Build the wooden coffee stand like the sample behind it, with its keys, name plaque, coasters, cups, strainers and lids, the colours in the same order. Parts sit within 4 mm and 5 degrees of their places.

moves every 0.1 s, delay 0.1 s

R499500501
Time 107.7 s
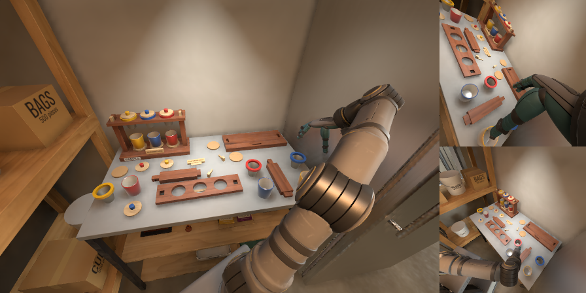C538 R581588368500600500445500584081t513490603i518589604m503590605e545557292

R499497501
R499490501e500491500
R499482501e500482500
R499478501e500476500
R499481500e500479500
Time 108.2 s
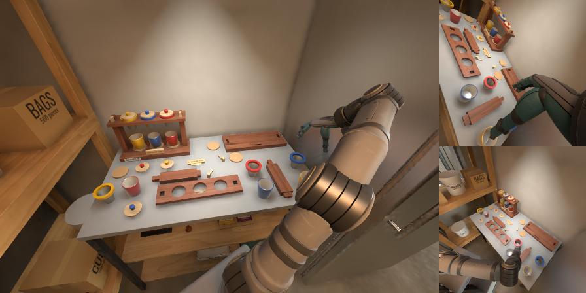C539 R579589368500600500445500584081t513490603i518589604m503590605e544558292

hold
hold
hold
hold
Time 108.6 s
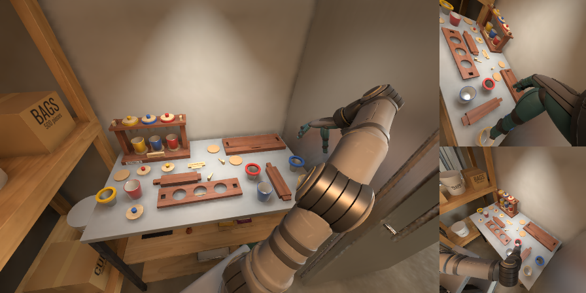C539 R581589369500600500446500584081t513490603i518589604m503590605e545558293

hold
hold
Ri501500500m501500500
Ri502500500
Rm502500500
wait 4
R489505508500501500500t500503501i500494501m500496500
R477510516500502500500t500509501i500488501m500491500
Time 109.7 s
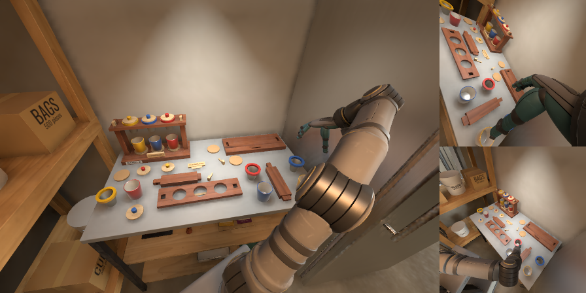C539 R581589369500600500446500584081t513490603i520588605m505589605e545558293

R462517525499503500500t500511501i500486501m500488500
R453523530499503499500t500512500i500488500m500488500
R448527533499503499500t500511500i500489500m500488500
R446529533499502499500t500512500i500491500m500488500
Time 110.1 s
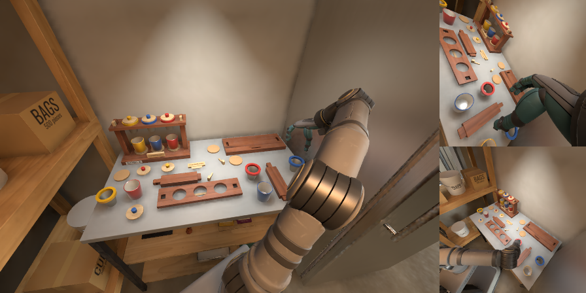C539 R567596378500600499449501586058t513503604i520572606m505575605e539555294

R446530533498502500500t500506500i500496500m500495500
R446531532498502500500t500505500i500497500m500495500
R446532532498502500500t500501500i500499500m500499500
R446533531498502500500t500509499i500495499m500495499
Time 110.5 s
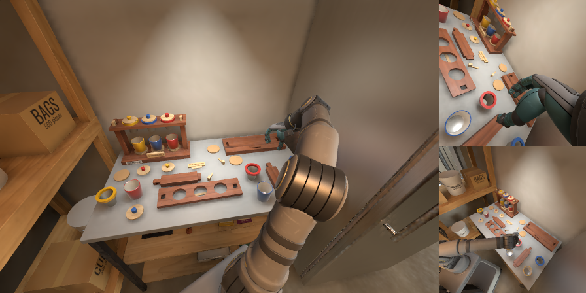C539 R550606388500600496451503587044t513510605i520566606m505568605e535555297

R446533530498502500500t500501500i500499500m500498500
R446533530t500506499i500497499m500496499
R446534529499502500500t500499500i500502500m500500501
R446534529499503500500t500499500m500501500
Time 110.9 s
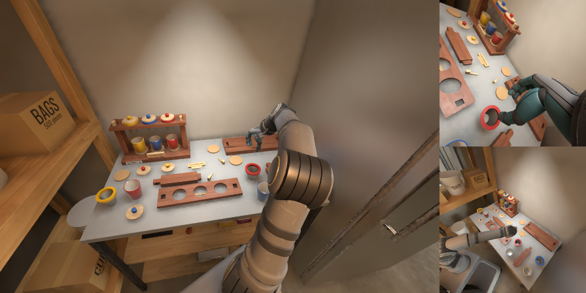C539 R533617398500600494453505588036t513515604i520564605m505564605e534557303

R446534528500504500500
R445534527500504500500
R445534526501504500500
R445535525501505500500
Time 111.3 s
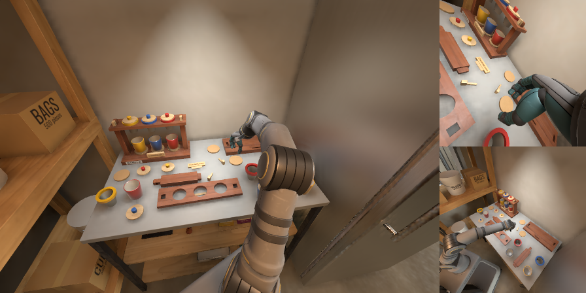C539 R516628407500600493457506590040t513513604i520566605m505566605e530561312

R444535525502506500500
R444535524502506500500
R444534523502506500500
R444534522503507500500
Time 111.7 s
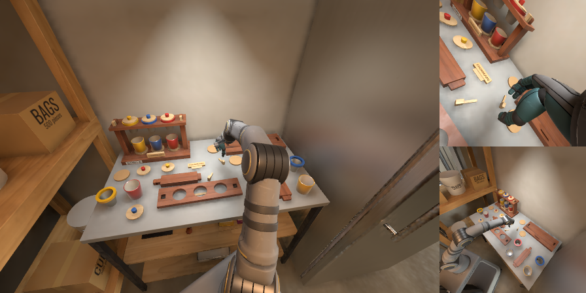C539 R498640415500600494463505593040t513513604i520566605m505566605e522567321

R443534522503507500500
R443534521503507500500
R442534520503507500500
R442534519503507500500
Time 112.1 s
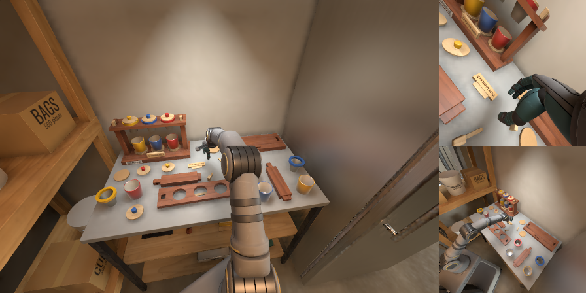C539 R480651422499600497471503596040t513513604i520566605m505566605e510575329

R443533518503507499500
R445531517502507499500
R455528513502506500500
R466524509502505500500
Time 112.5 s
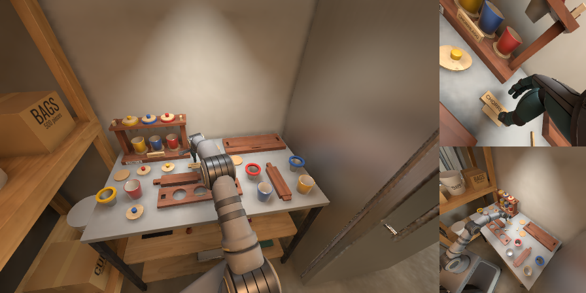C539 R462661428500600499478501598040t513513604i520566605m505566605e496589333

R481516505
hold
R498502501500501500500
R500500500
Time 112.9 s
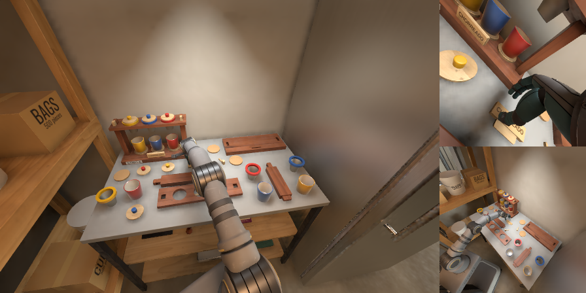C539 R457665429500600500481500598040t513513604i520566605m505566605e492595334

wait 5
R501499501
hold
hold
R501499500
hold
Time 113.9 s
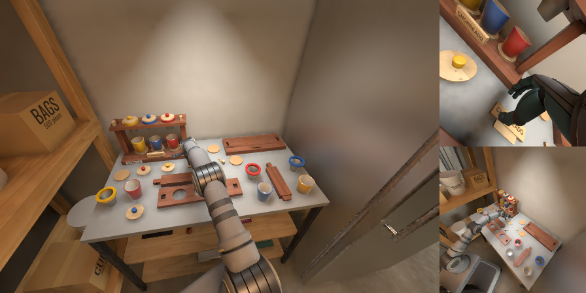C539 R458665429500600500481500598040t513513604i520566605m505566605e492596334

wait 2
R501505499
R501510498
R501517496
R501520496
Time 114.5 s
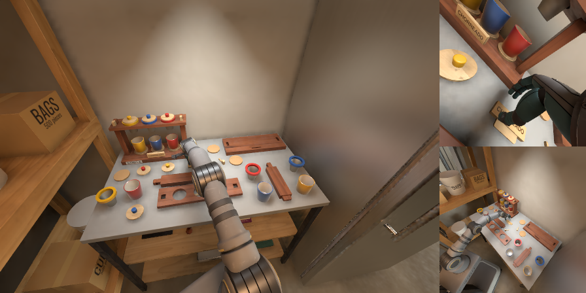C539 R458667429500600500481500598040t513513604i520566605m505566605e492596334

R501519497
R502515498
R501510499
R501506500
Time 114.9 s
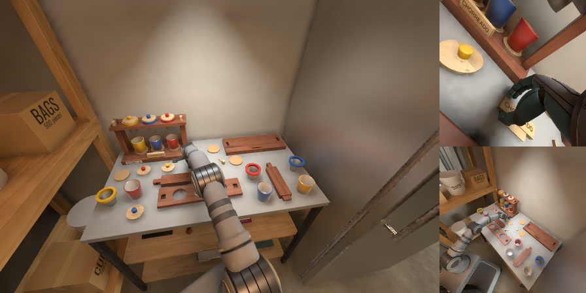C539 R458673428500600500481500598040t513513604i520566605m505566605e492597335

R500503500
hold
hold
Rt500505500i500495500m500495500
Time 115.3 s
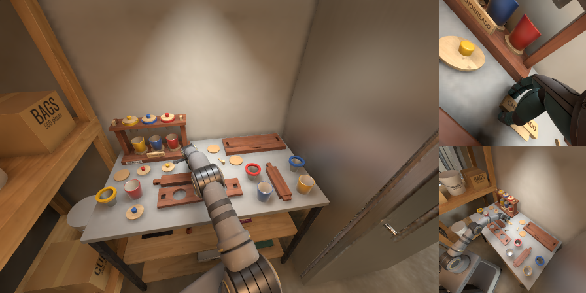C539 R458674428500600500481500598040t513513604i520566605m505566605e492598335

Rt500511500i500489500m500489500
Rt500512500i500488500m500488500
Rt500506500i500494500m500494500
Rt500503499i500500499m500500499
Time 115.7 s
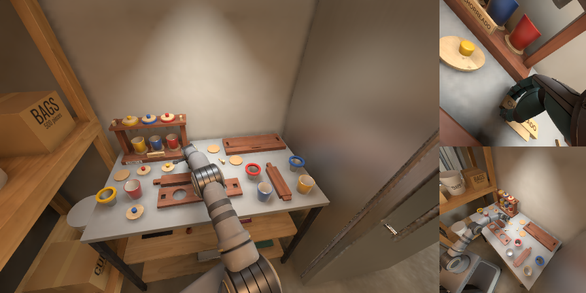C539 R458674428500600500481500598025t513520605i520557606m505557606e492598335

Rt501507498i500499499m500499498
Rt501510497i499498499m500498498
Rt501509498m500497499
Rt501509498i499494499m500494499
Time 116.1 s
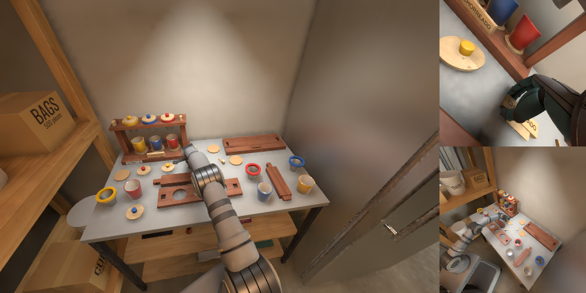C539 R458674428500600500481500598024t513522604i520559605m506559605e492598335

hold
hold
R501492500501501502500
R500484499501501503500
R499474496503504508500
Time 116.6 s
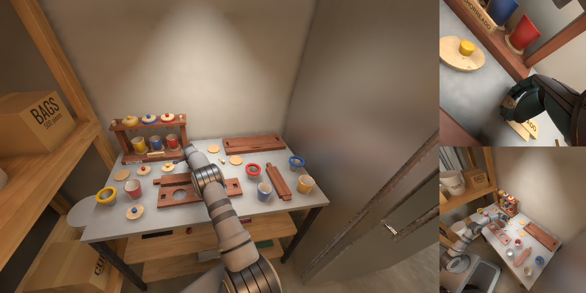C539 R458673428499600500482500598024t513521604i520558605m506558605e492596334

R498469491504506512500
R497466486505508516500
R497466481506510518500
R497468479507510519500
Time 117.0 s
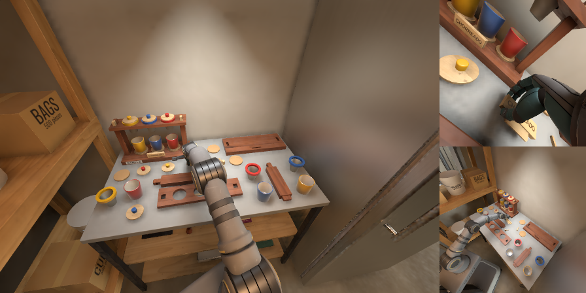C539 R457664425486599505489493599024t513521604i520558605m506558605e494584330

R499471477507511519500
R501474476507511519500
R503477476506511518500
R506481476506511518500
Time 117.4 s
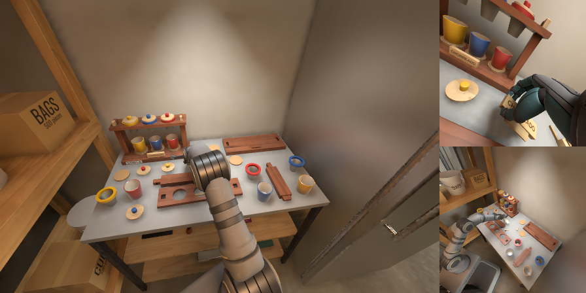C539 R455654418467593517504484599024t513521604i520558605m506558605e495572322

R507484477506510517500
R508488481505509515500
R507492485504507511500
R505496491502504507500e500493492
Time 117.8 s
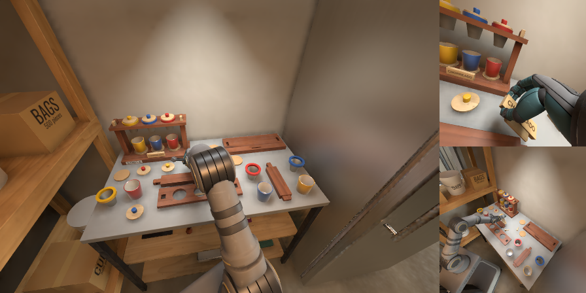C539 R457649412453584527518479596024t513521604i520558605m506558605e497566316

Re498497495
hold
R500499500
hold
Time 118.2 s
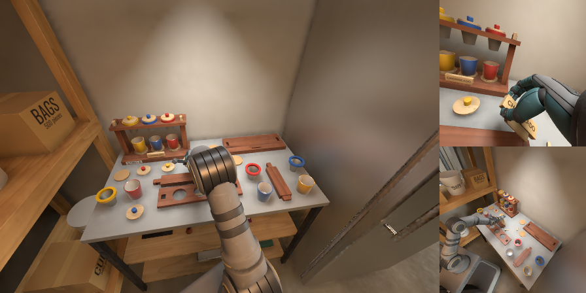C539 R458648410450582529521479595024t513521604i520558605m506558605e497566315

hold
Rt499509498i500496499 B502502496
B508507485
B518515469
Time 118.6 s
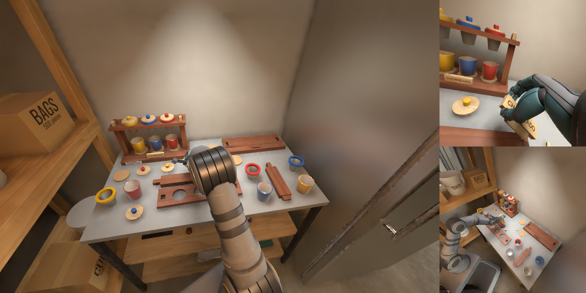C539 R459648411450581530523479595024t512521604i520558605m506558605e496565316

B527522453
B535528441
B539531433
B542532429
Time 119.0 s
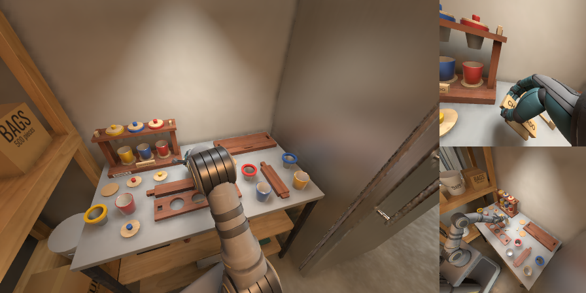C539 R456647415451582531525479594024t512521604i520558605m506558605e491564319

Rt501510498m499495498 B541531430
B537529436
B531525446
B523519459
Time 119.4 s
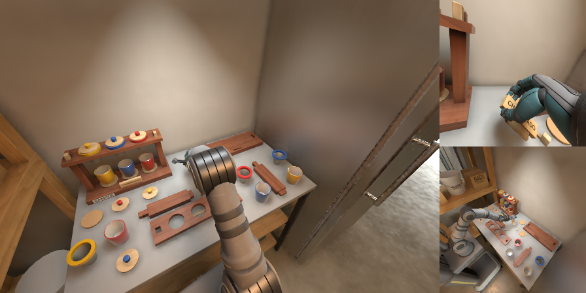C539 R458651410451582531524479595024t512521604i520558605m505558605e495568313

B514511475
hold
hold
hold
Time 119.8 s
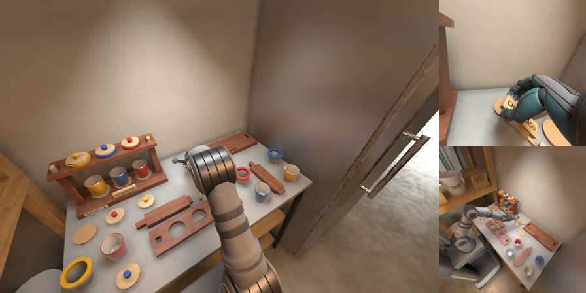C539 R458650409450582530522479595024t512521604i520558605m505558605e496568313

hold
hold
hold
hold
R506499495501501505500
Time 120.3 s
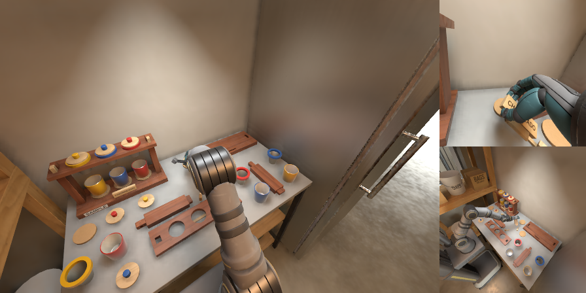C539 R457650409450582530522479595024t512521604i520558605m505558605e495568314

R513499488501501511500
R523499480502502517500
R530498475502502521500t502510497
R533498474503503524500
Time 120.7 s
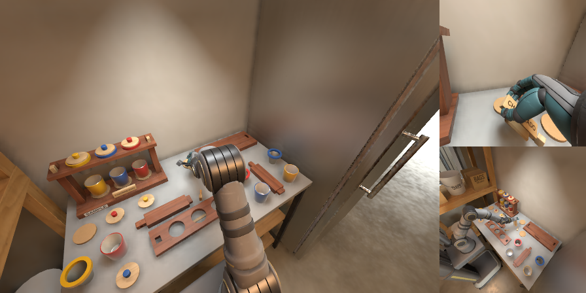C539 R462650404440573533527480594024t512521604i520558605m505558605e502565313

R533498477502503525500
R532499481502503526500
R532500485502502526500
R533501487503501526500
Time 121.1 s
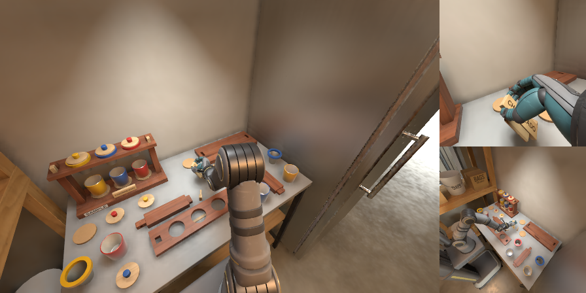C539 R472648397423552537535486592024t513522604i520558605m505558605e511564314

R533502488503501525500
R534503488503501525500
R536505486503501525500
R537508483504500525500
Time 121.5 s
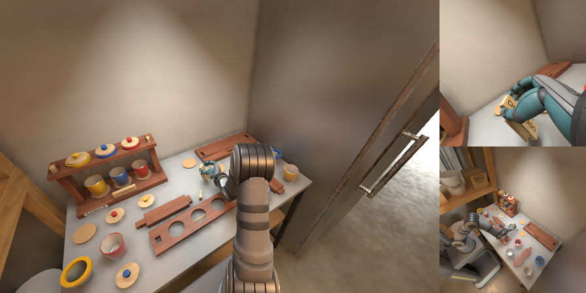C539 R482648393412527540540493592024t513522604i520558605m505558605e518569320

R536511481504501524500
R528515484503501520500
R519518488502501515500
R510514493501500509500t500509498i499495499
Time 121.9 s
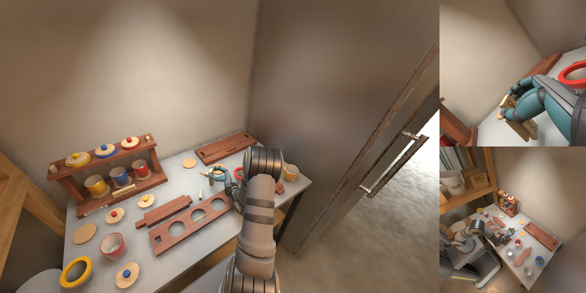C539 R492652387409504542542499591024t513522604i520558605m505558605e526577326

hold
R501503499
hold
hold
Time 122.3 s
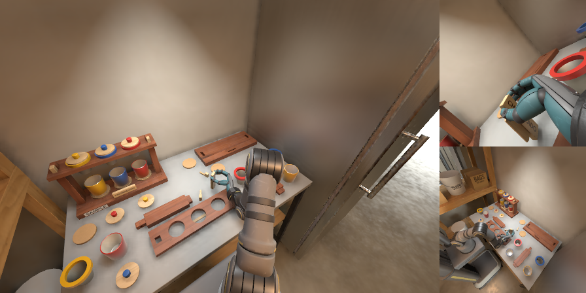C539 R493654386409500542542500591024t513521604i519558605m505558605e527580328

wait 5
R499500501
hold
hold
hold
hold
R500503500501501500500
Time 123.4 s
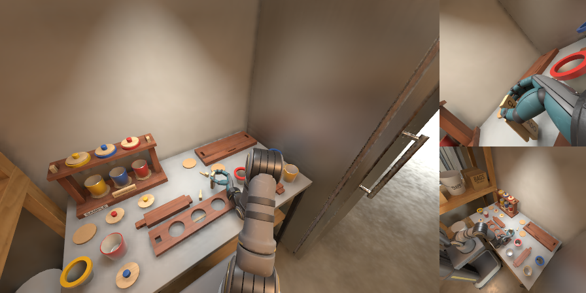C539 R493654387409500542542500591024t513521604i519558605m505558605e527580328

R500506501501502500500
R500508501501503500500
R500508501501503499500
hold
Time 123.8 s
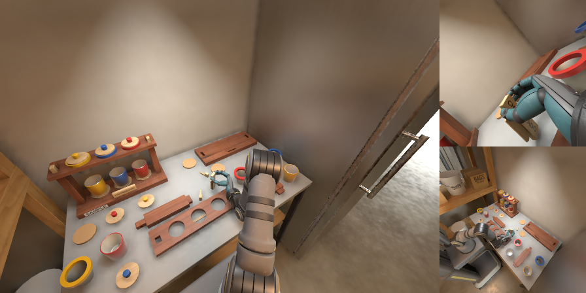C539 R493656387410500544544499590024t513521604i519558605m505558605e527583330

R500504500
R499502500
hold
hold
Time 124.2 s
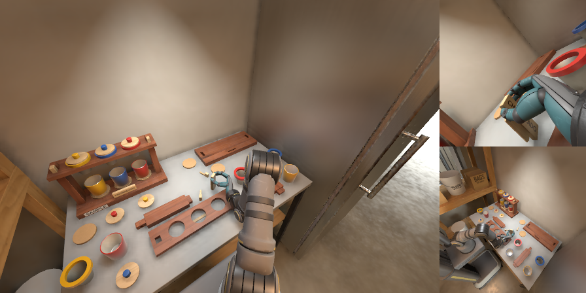C539 R493657387411500545545498589024t513521604i519558605m505558605e527583330

hold
Rt500505499i500498499m500498499
Rt499500500i500499500m500499500
Rt500499500i500501500m500501500
Rt500498500i500502500m500502500
Rt500498500i500503500m500503500
Rt500497500i500503500m500503500
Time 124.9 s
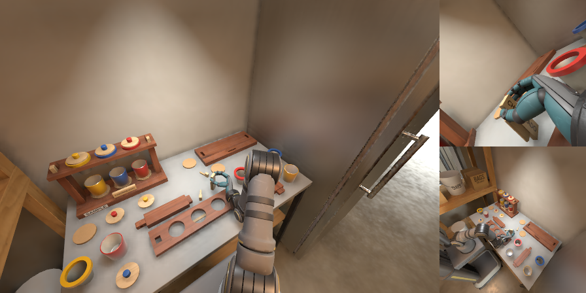C539 R493657387411501545545498589028t513519604i520560605m505560605e527583330

Rt500495500i500505500m500505500
Rt500495500m500505500
hold
Ri500502500
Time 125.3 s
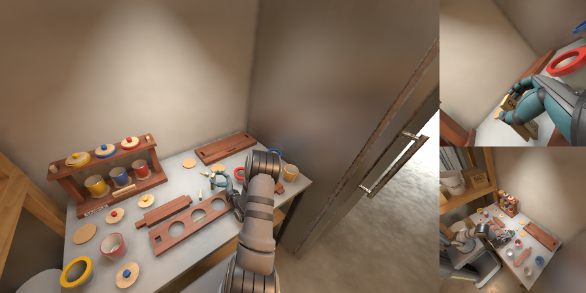C539 R493657387411500545545498589038t513514604i520565605m505565605e527583330

R504500498
R512500495
R520498492500499499500
R524496491501496498500
R521490492502491495500
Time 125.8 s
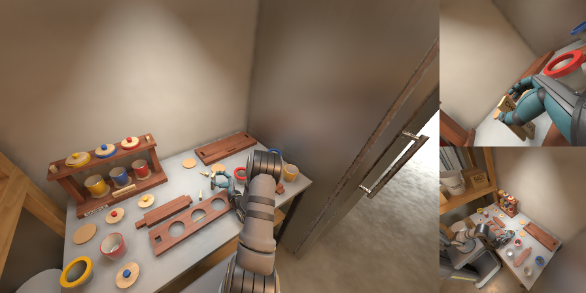C539 R497657385410501544544498590039t513514604i520566605m505566605e530583329

R513482496503486491500
R507476500504483488500t500505500i500495500m500495500
R502473503505481487500
R500474505505480486500
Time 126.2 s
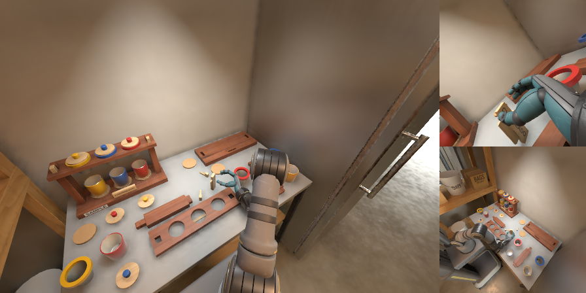C539 R501652383405509531530491595036t513515604i520564605m505564605e529577325

R500476506505480486500t500501500i501500500m501500500
R500478506505480486500t500505500i500498500m500498500
R500481507505480486500t500499500i500501500m501500500
R500484507505480486500t500504500i500498500m500497500
